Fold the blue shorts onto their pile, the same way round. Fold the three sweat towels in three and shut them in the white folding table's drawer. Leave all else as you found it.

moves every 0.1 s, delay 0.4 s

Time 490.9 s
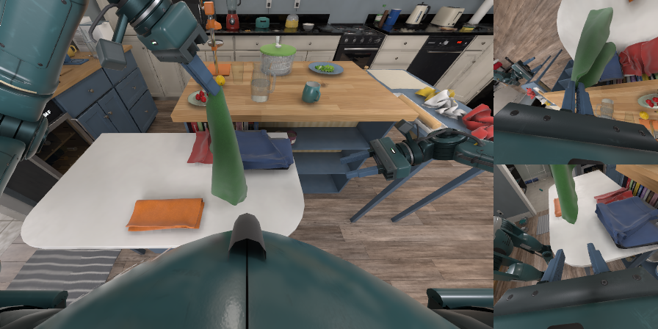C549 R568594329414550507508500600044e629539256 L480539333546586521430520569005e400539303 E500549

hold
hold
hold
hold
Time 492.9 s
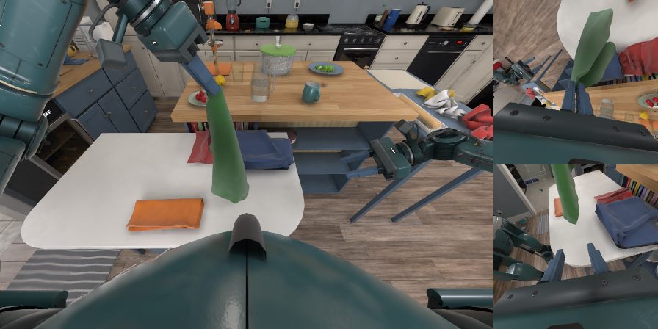C549 R568594329414550507508500600044e629539256 L480539333546586521430520569005e400539303 E500549

hold
hold
hold
hold
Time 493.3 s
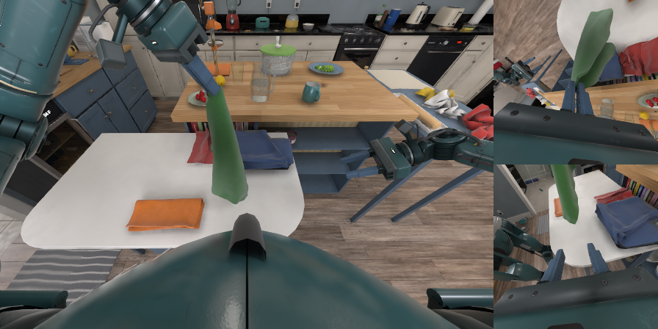C549 R568594329414550507508500600044e629539256 L480539333546586521430520569005e400539303 E500549

hold
hold
R498500500500500501500 L500500500501503501500
R496499500 L500500500503505501500
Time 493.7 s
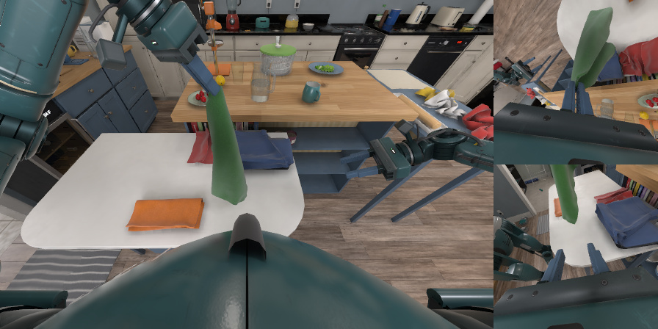C549 R568594329414550507508500600044e629539256 L480539333546586521430520569005e400539303 E500549

R493498501500500502500 L500500501504508502500
R491498501500501503500 L499500501505510502500
R490498501500501504500 L499500500506512503500
R490498500501500504500 L499500500507512503500
R490498501501500504500 L500500500506512503500
R489498501500500503500 L500500501506512504500
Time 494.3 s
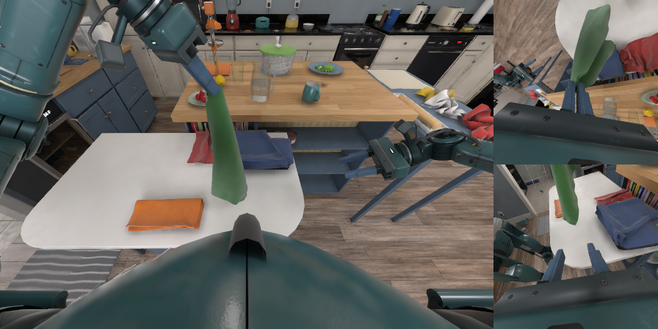C549 R566594329413549507508500600044e629540257 L480539333546586521434517573005e400539303 E500549

R489498501500500503500e499498505 L499500501506513504500
R489498501501501504500 L499500501507513503500
R489497501501501504500 L499500500507513503500
R490498500500500504500 L500500500506512503500
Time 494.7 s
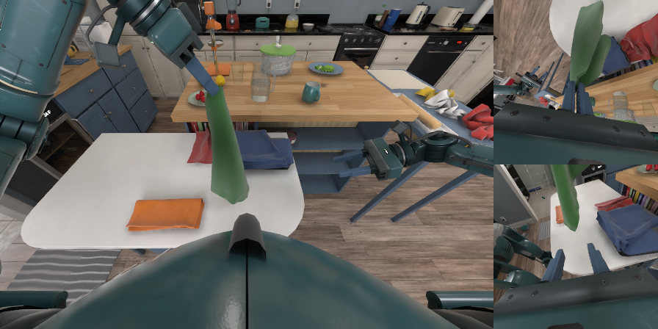C549 R562593330410543508509500600044e628540258 L480539334546587520449507586005e401539303 E500549

R490498501500500504500 L500500500506513503500
R490498501500501504500 L500500501506513503500
R489498501501500504500 L499500501507513504500
R489497501501500504500 L499499500507513504500
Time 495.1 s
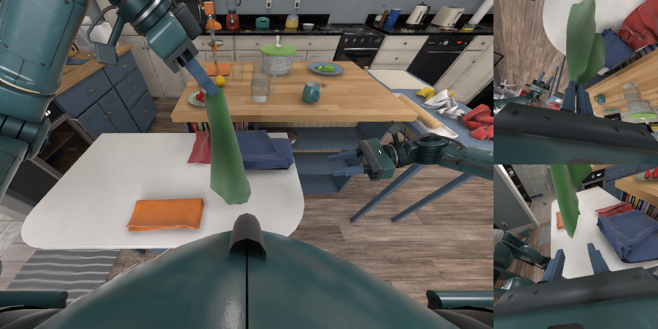C549 R557592330408539509510500600044e628540259 L480539334545587520464497593005e401539303 E500549

R490498501500500503500 L499500500507512503500
R490498500500501503500 L499500501506512503500
R490498501501501504500 L499500501506513503500
R490498501501501504500 L500500500506513503500e496493498
